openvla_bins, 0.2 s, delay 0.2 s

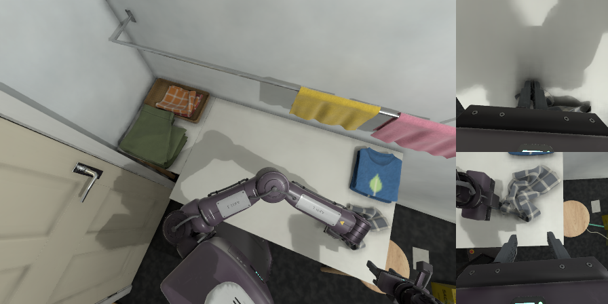R 505 386 675, 18 4 98, 94 28 -19, 56. L 439 310 886, 15 35 92, 56 -80 21, 5. Base. Camera 988, -9 -32 -94

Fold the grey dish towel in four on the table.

128 128 128 128 128 128 130 128 128 128 128 128 128 0 128 128 128
